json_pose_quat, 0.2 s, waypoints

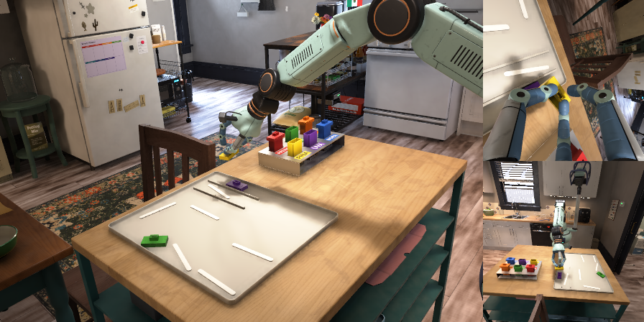R 775 49 132, 64 14 -75, 55 -76 33, 20, tips 0 -19 146, 13 8 145, -16 10 146. Base. Camera -38 828 574, 64 -65 -40, -73 -68 -6
{"arm": {"position": [0.775, 0.049, 0.132], "rotation": [0.056, 0.872, 0.340, 0.347], "gripper": 0.020, "thumb": [0.000, -0.019, 0.146], "index": [0.013, 0.008, 0.145], "middle": [-0.016, 0.010, 0.146]}, "base": [0.000, 0.000, 0.000]}

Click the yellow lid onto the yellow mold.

{"arm": {"position": [0.752, 0.001, 0.142], "rotation": [0.057, 0.874, 0.337, 0.345], "gripper": 0.015, "thumb": [0.000, -0.016, 0.145], "index": [0.013, 0.007, 0.145], "middle": [-0.015, 0.008, 0.145]}}
